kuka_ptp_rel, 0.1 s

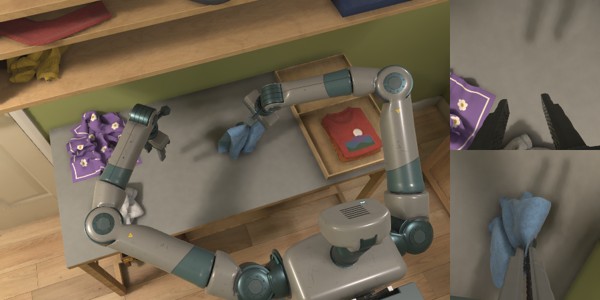R joints 123 12 -111 98 -76 63 146, 631 51 976, 32 15 -94, 85 40 35, 6. L joints 110 56 -98 93 98 -94 -13, 630 406 941, 7 0 -100, -76 -64 -6, 50. Torso joints 553. Base. Camera -106 368 2191, 47 -14 -87, -30 -95 -1

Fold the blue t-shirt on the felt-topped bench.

R: PTP_REL {A1 0.01, A2 0.59, A3 -0.46, A4 2.42, A5 -0.80, A6 -0.54, A7 1.81}
R: GRIP(7.0)
